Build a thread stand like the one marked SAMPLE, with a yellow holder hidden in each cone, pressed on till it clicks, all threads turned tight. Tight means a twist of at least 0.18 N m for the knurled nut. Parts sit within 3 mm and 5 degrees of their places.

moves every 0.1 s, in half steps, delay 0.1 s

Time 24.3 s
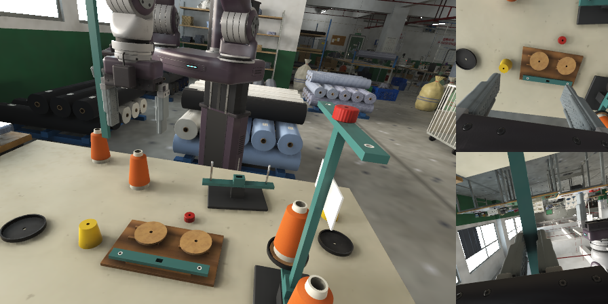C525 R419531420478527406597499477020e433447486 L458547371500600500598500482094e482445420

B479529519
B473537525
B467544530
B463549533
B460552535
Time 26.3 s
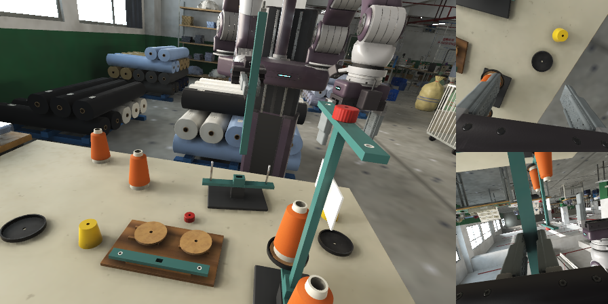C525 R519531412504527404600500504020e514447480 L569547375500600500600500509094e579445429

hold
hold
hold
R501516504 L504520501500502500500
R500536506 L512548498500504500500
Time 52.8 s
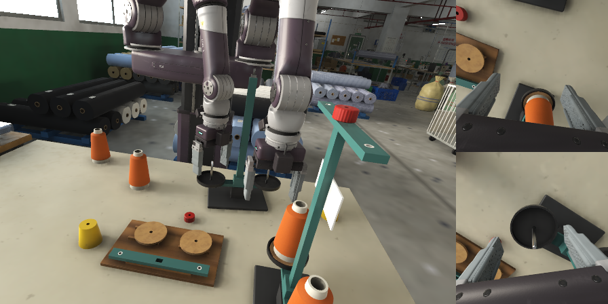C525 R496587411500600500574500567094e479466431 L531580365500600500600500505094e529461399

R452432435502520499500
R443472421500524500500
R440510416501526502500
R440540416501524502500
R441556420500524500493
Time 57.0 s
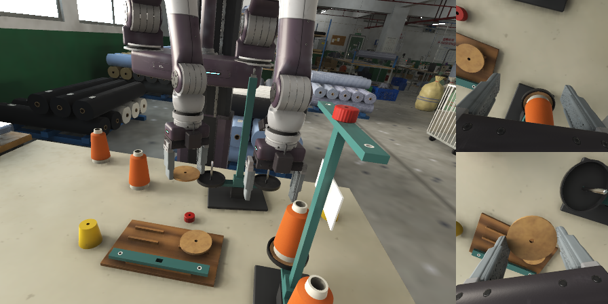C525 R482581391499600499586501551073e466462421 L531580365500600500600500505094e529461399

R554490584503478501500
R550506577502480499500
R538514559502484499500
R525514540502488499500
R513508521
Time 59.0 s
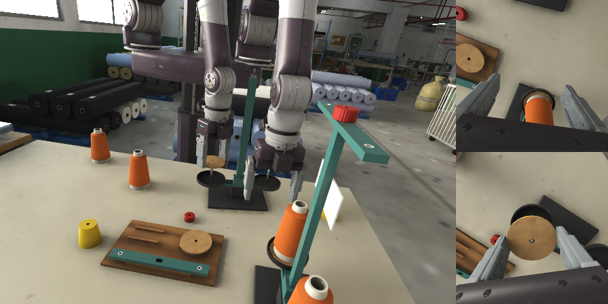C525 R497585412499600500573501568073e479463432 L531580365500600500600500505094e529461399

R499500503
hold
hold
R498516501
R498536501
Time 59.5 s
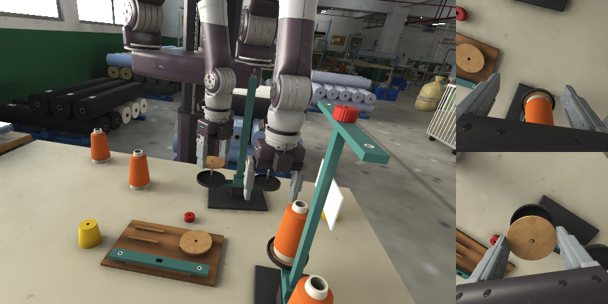C525 R497585412499600500573501568073e479463432 L531580365500600500600500505094e529461399

R499546503
R499546503
R499534503
R499520503
hold
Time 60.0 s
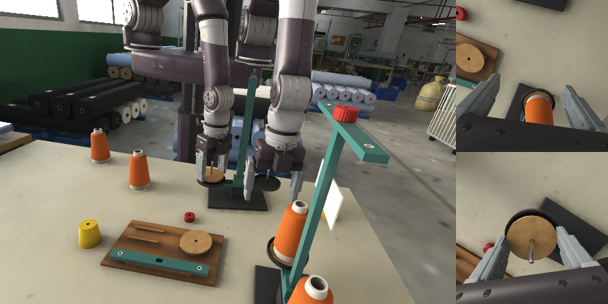C525 R497596412499600500573501568073e481472430 L531580365500600500600500505094e529461399

R499500503499500498514
hold
hold
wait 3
R499496503
R499476503
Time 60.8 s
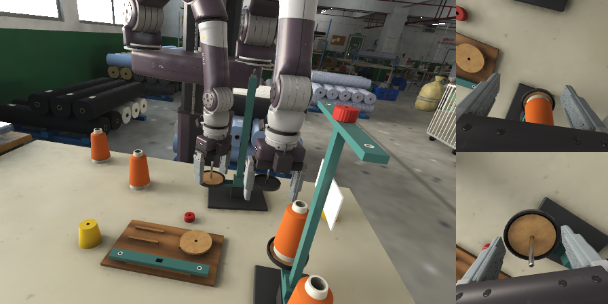C525 R497597412500600500573500568087e481473430 L531580365500600500600500505094e529461399

R496452501 L495500504
R487428492500504500500 L476508510500506500500
R471418480501508502500 L453518517500512500493
R445432461501516502500 L426530517500516500500
R426456446502522499500 L408540515498522501500
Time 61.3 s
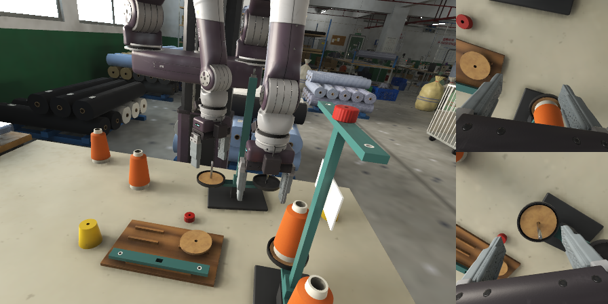C525 R493581409500600500576500565087e476461431 L525583367500600500600500500087e526462399

R417480436502526499500 L400546502498524501500
R414496433501528502500 L400546488501524502500
R414512435499528503500 L407544471501524502500
R417524436498528501500 L418540461499522503500
R415532439500528500500 L437532466499518503500
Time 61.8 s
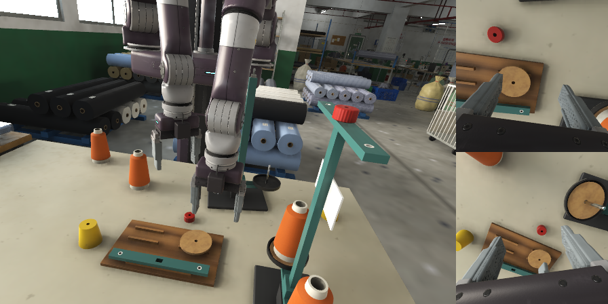C525 R472580392500600501589499545087e461458422 L500595364501600501598500478087e509474396

R417534436501528502481 L456520474498512501500
R417534436499526503500 L479508486
R417534438498526501500
R417534438498528501500 L498498501499500503500
R417534438498528501500 L499498503
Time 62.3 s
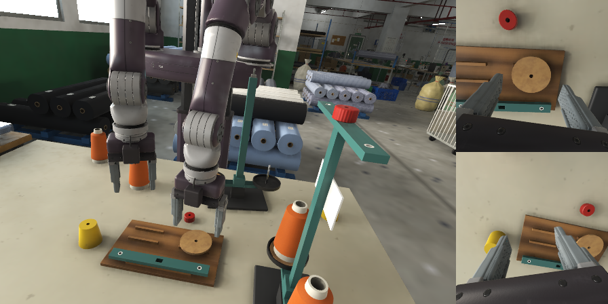C525 R451589375501600502597499522068e446470411 L492599359500600500596500471087e503482395

R420532439498526501500 L501498502
R426530446499524503500
R443522459499518503500
R462514472498512501500
R479506486498506501500
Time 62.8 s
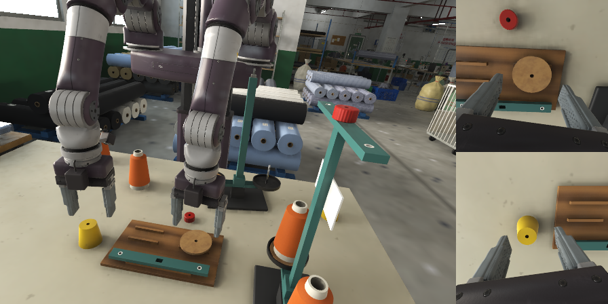C525 R434596362501600502600499502068e433484405 L492599359500600500596500471087e503482395

hold
hold
R501500502
R501504502 L501502502
R501520502498502501500 L500516500
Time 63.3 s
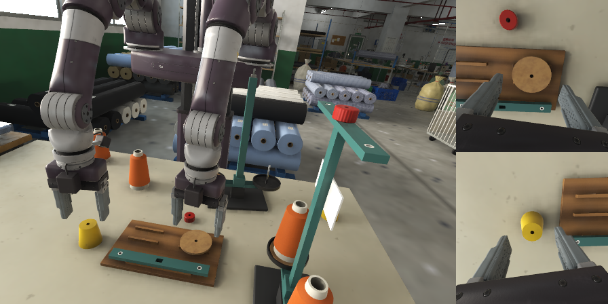C525 R432597360501600501600499501068e431486405 L492599359499600500596500471087e503482395

R501538502 L500532500
R501550502 L499542503
R501550502498500501500 L499542503
R501538502 L501532502
R501524502 L501518502
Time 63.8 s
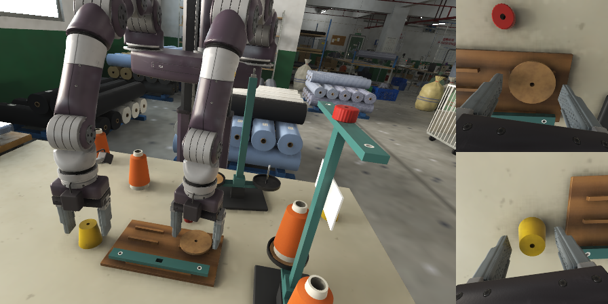C525 R432608360500600501600500500068e432496405 L492608359500600500596500471087e503490395

R501510502 L501508502
hold
R501498502 L501498502
R501498502500500500460 L501498502499502498460
R501498502500500500460 L501498502499502498460
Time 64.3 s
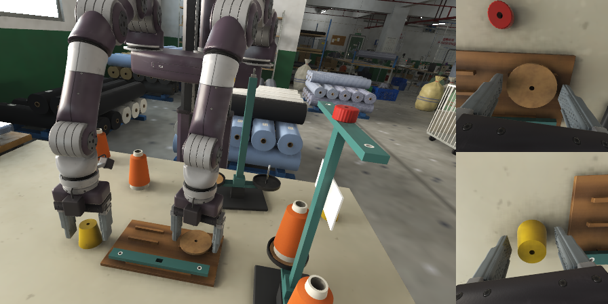C525 R432611360500600500600500500065e432499405 L492610359500600500596500471087e503493395

R501498502500500500460 L501498502500500500460
R501498502500500500490 L501498502500500500490
R501498502500500500490 L501498502500500500490
R501498502500500500490 L499498503500500500490
hold
L501498502
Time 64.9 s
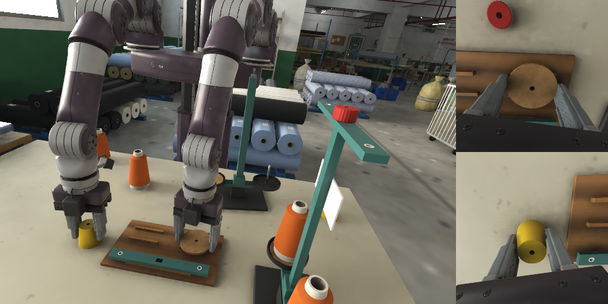C525 R432611360500600500600500500042e432499405 L492610359500600500596500471073e503493395

R499494503 L501494502
R499480503 L501478502
R501460502 L503458501
R501434504 L510434505500498500500
R501416504 L523420512500494500500
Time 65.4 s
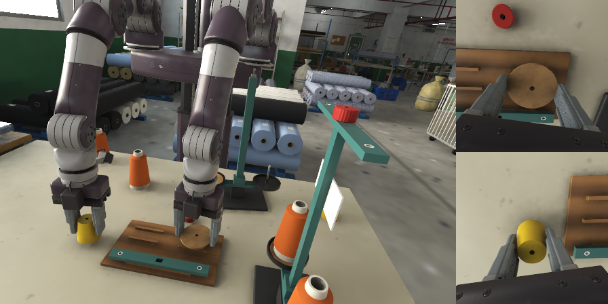C525 R432605360500600500600500500042e432495405 L492604359500600500596500471073e503489395

R501412504 L540418519500490500500
R501418502 L555426527502488499500
R501438502 L559432527502486499500
R501458502 L554440525502486499500
R501478502 L542454518502490499500
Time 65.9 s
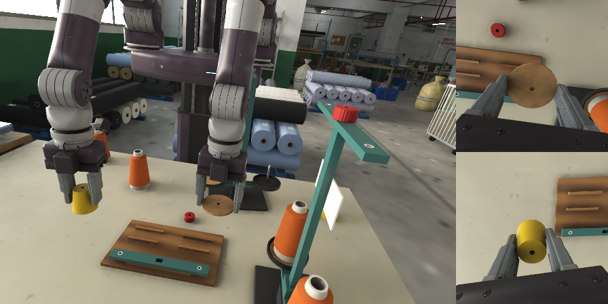C525 R432586360500600500600500500042e432477406 L504585364499600499598500481073e510468398

L527470512502494499500
L513484508502496499500
hold
R499498503
hold
hold
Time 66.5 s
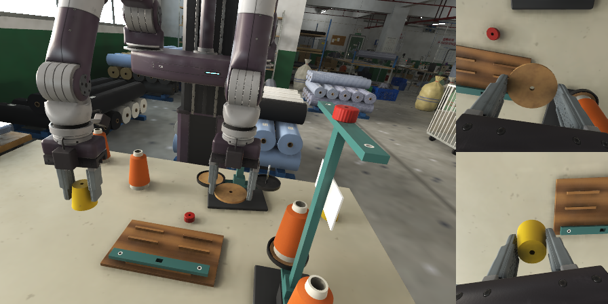C525 R432584360500600500600500500042e432475407 L509580366500600500599500485073e514461400

hold
B498502500
B492509500
B483518500
B474527500
R509492508499500503500 B467535500
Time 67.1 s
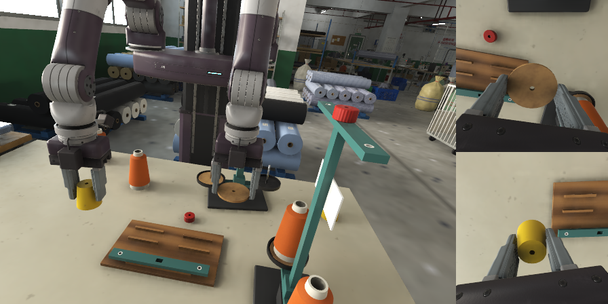C525 R435585362501600501600499500042e436474410 L512580368500600500599500485073e518461403

B461541500
B457545500
R500500500 B455547501
B455547501
B458544500
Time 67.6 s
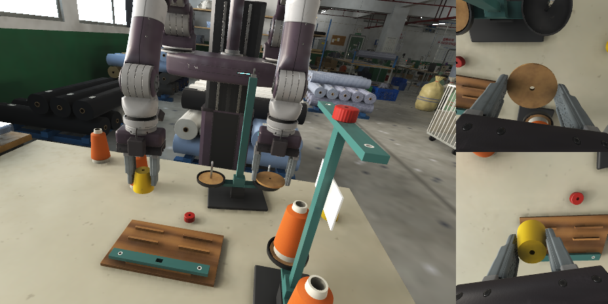C525 R461584380500600500600500500042e461474427 L538580386500600500599500485073e543461420

B461541500
B467535500
B475526500
B484517500
B493508501
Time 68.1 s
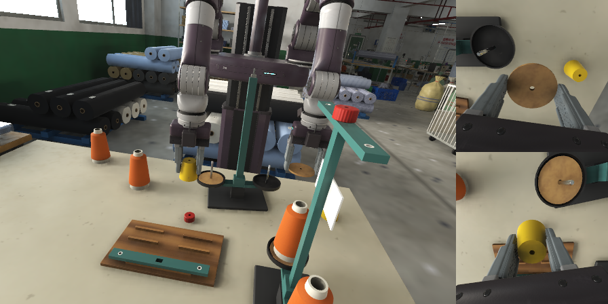C525 R484584396499600500600501500042e483475442 L561579402499600500599501485073e565461436

hold
hold
hold
hold
hold
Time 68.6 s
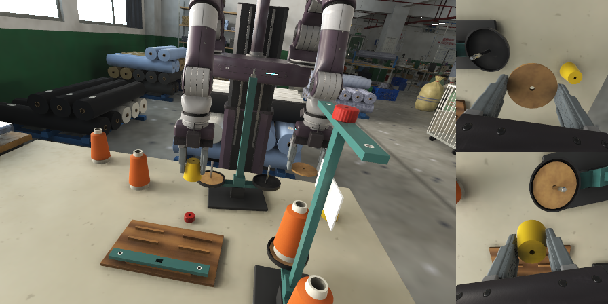C525 R485585397500600500600500500042e485475444 L562580403500600500599500485073e568461437

hold
hold
hold
L485486507500504500500
L468472517500510500500
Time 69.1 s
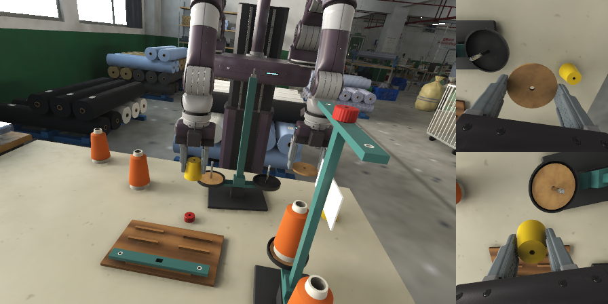C525 R486585397500600500600500500042e485475444 L562580403500600500599500485073e568461437

L445466526500516500500
L426474532500522500500
L420496532500524500500
L428520529500522500500
L448530521501516502500
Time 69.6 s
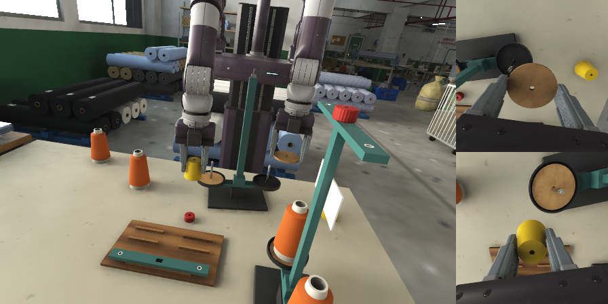C525 R486584397500600500600500500042e485475444 L548574409500600499595499470073e558456442

L469526514501510502500
L486514509
L495504504
hold
hold
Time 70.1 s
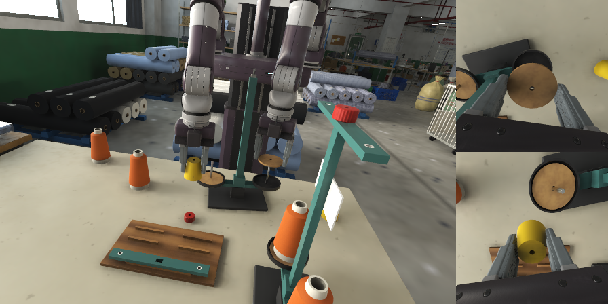C525 R486584397500600500600500500042e485475444 L539580412500600500593500463073e552460442

hold
L503502503500502500500
L503504503
L503506503
L501506502
L501506502
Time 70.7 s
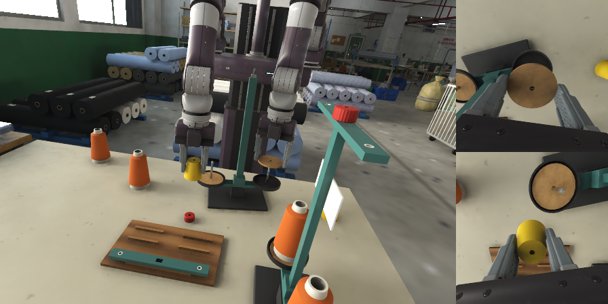C525 R486584397500600500600500500042e485475444 L540581412500600500592500462073e552461442

L500506500
L501508502
L501508502
L501508502
L501506502
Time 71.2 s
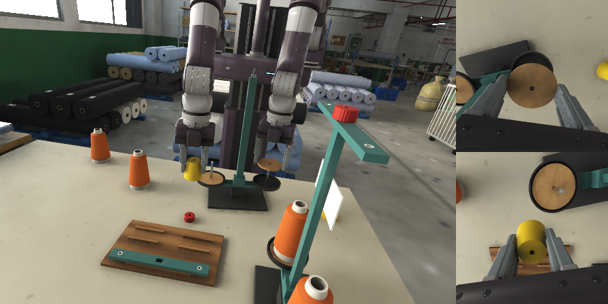C525 R486584397500600500600500500042e485475444 L540583412500600500592500462073e552463441

L501504502
hold
hold
hold
L501516502
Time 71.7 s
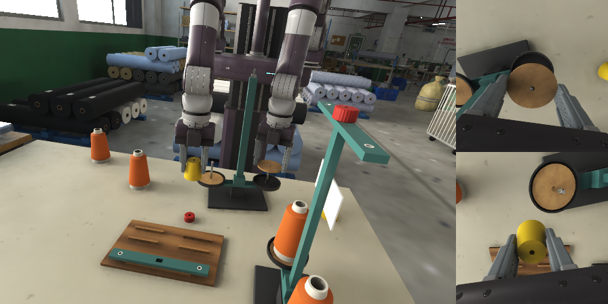C525 R486584397500600500600500500042e485475444 L540585412500600500592500462073e552464441

L499536503
L499546504
R501498502 L501546502
L501534502
L501520502
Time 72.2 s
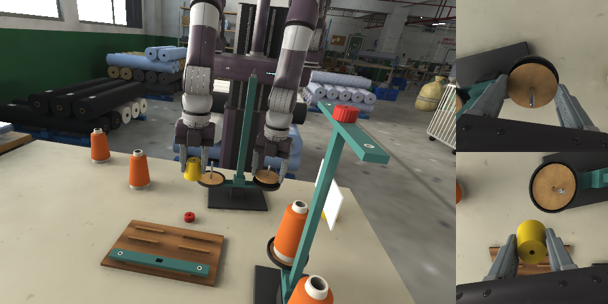C525 R486584397500600500600500500042e485474444 L540595412500600500592500462073e550472439

hold
L501500504500500500514
hold
hold
hold
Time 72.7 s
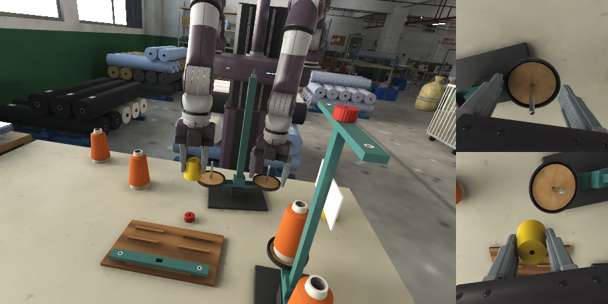C525 R486584397500600500600500500042e485474444 L540596413500600500592500462087e550474438

L501494502
L501474502
L503450501
L516424497500496500500
L537414490500490500500
L565432481500480500500
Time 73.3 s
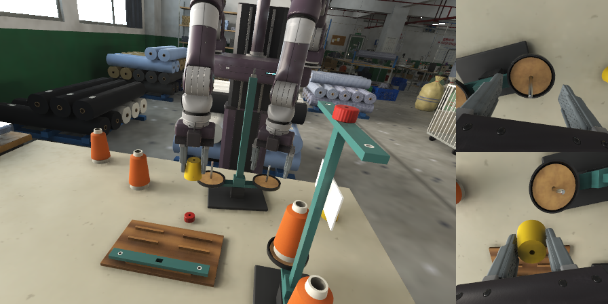C525 R486584397500600500600500500042e485474444 L541587412500600500593500463087e552466440

L590466473500474500500
L601506468500472500500
L600536470502472499481
L598550471501472497500
L596554472499472498500
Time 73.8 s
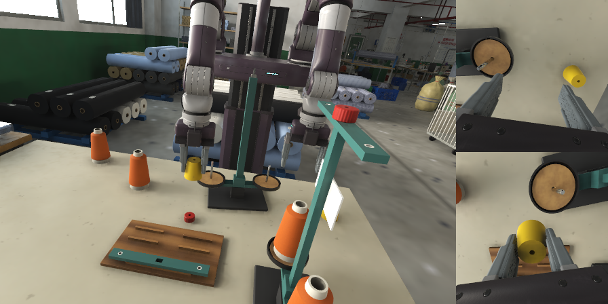C525 R486584397500600500600500500042e485475444 L563581405499600500599501483082e568462437

L591552471497472499500
L586548475497474499500
L569538480499480498500
L548526487499486498500
L525512494
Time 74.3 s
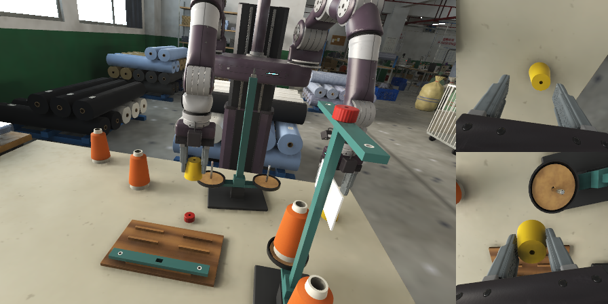C525 R486584397500600500600500500042e485474444 L585594398499600501600501506068e583475432

L508502499497498499500
hold
hold
hold
hold
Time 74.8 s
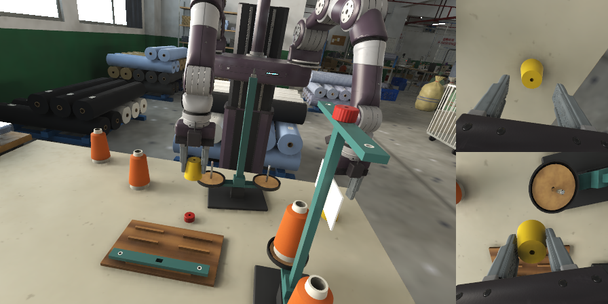C525 R486584397500600500600500500042e485474444 L588596397500600500600500509068e585477432

L499520503
L497540503500498500500
L497552503
L498550501
L501540502
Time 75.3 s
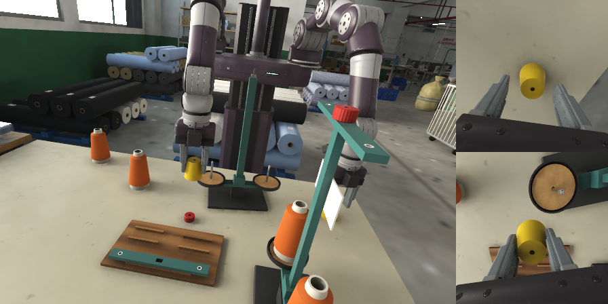C525 R486584397500600500600500500042e485474444 L588605397500600500599500510068e585484431

L501524502
hold
L499500503
hold
hold
L501498502499500498460
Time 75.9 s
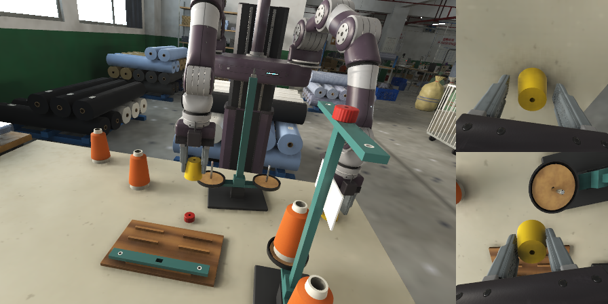C525 R486584397500600500600500500042e485474444 L588610397500600500599500510068e585490430

L501498502500500500460
L499498503500500500460
L498498501500500500490
L498484501500500500490
L499460503500500500490
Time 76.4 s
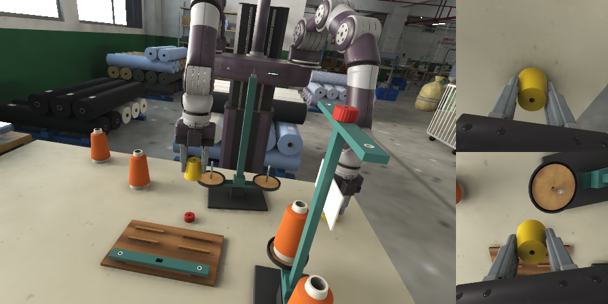C525 R486584397500600500600500500042e485474444 L588610397500600500599500510041e585490430

L487438506500504500500
L466420513500510500500
L442414521500516500500
L422420527502522499500
L415426529503526501500
